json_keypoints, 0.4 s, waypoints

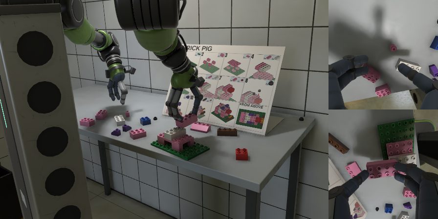R 308 -33 829, -2 -2 -100, -100 -2 2, 50, tips 0 -37 145, 12 30 143, -12 29 144. L 275 338 803, 0 0 -100, -12 -99 0, 53, tips 0 36 133, 12 -35 134, -12 -34 134. Base. Camera -265 -711 1138, 56 77 -31, 80 -60 -6
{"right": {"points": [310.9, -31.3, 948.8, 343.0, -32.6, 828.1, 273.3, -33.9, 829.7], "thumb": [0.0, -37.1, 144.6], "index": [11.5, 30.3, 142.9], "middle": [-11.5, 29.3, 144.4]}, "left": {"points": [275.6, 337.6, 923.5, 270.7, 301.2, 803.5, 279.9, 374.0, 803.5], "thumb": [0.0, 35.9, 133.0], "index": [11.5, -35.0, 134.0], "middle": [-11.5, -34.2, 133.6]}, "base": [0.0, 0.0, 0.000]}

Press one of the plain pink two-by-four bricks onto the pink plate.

{"right": {"points": [312.0, -32.1, 946.4, 335.6, -32.8, 825.6, 280.4, -34.0, 827.4], "thumb": [0.0, -9.2, 138.2], "index": [11.5, 13.3, 141.9], "middle": [-11.5, 14.3, 142.4]}, "left": {"points": [275.9, 338.2, 923.1, 270.8, 301.9, 803.2, 279.9, 374.2, 803.1], "thumb": [0.0, 35.8, 133.1], "index": [11.5, -34.4, 133.7], "middle": [-11.5, -34.5, 134.0]}, "base": [0.1, 0.2, 0.001]}
